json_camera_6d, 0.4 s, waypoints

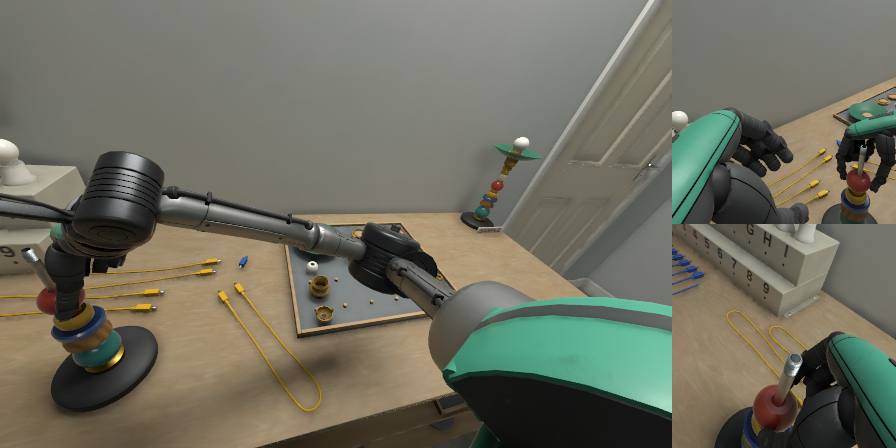R -348 90 311, -44 86 26, -64 -51 58, 24, tips 16 19 125, 15 71 126, 6 45 63, -11 43 56, -22 42 51. L -476 -4 148, 45 60 66, -5 75 -66, 39, tips 15 -20 124, 21 -74 125, 4 -74 125, -12 -75 122, -27 -77 109. Base. Head -41 24. Camera 475, 15 -82 -55
{"right": {"position": [-0.348, 0.090, 0.311], "rotation": [-0.626, -0.089, -0.775, -0.641, -0.506, 0.576], "gripper": 0.024, "thumb": [0.016, 0.019, 0.125], "index": [0.015, 0.071, 0.126], "middle": [0.006, 0.045, 0.063], "ring": [-0.011, 0.043, 0.056], "little": [-0.022, 0.042, 0.051]}, "left": {"position": [-0.476, -0.004, 0.148], "rotation": [0.890, -0.266, -0.371, -0.050, 0.752, -0.658], "gripper": 0.039, "thumb": [0.015, -0.020, 0.124], "index": [0.021, -0.074, 0.125], "middle": [0.004, -0.074, 0.125], "ring": [-0.012, -0.075, 0.122], "little": [-0.027, -0.077, 0.109]}, "base": [0.000, 0.000, 0.000], "head": [-0.714, 0.418]}

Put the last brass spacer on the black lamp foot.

{"right": {"position": [-0.349, 0.090, 0.312], "rotation": [-0.627, -0.088, -0.774, -0.641, -0.505, 0.577], "gripper": 0.070, "thumb": [0.014, -0.012, 0.123], "index": [0.015, 0.105, 0.124], "middle": [0.006, 0.043, 0.074], "ring": [-0.010, 0.040, 0.065], "little": [-0.021, 0.040, 0.056]}, "left": {"position": [-0.476, -0.005, 0.148], "rotation": [0.890, -0.266, -0.371, -0.050, 0.751, -0.658], "gripper": 0.039, "thumb": [0.015, -0.020, 0.124], "index": [0.021, -0.073, 0.125], "middle": [0.004, -0.074, 0.125], "ring": [-0.012, -0.075, 0.122], "little": [-0.027, -0.077, 0.109]}, "base": [0.000, 0.000, 0.000], "head": [-0.713, 0.418]}
